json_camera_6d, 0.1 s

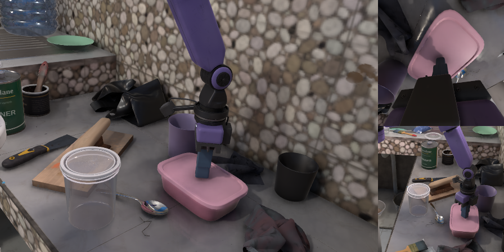R 29 98 757, -11 90 42, 1 43 -90, 0. Camera 474, 11 -90 -42
{"arm": {"position": [0.029, 0.098, 0.757], "rotation": [0.994, 0.092, 0.053, 0.009, 0.426, -0.905], "gripper": 0.000}}

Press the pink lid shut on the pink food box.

{"arm": {"position": [0.027, 0.108, 0.761], "rotation": [0.994, 0.092, 0.052, 0.008, 0.425, -0.905], "gripper": 0.000}}
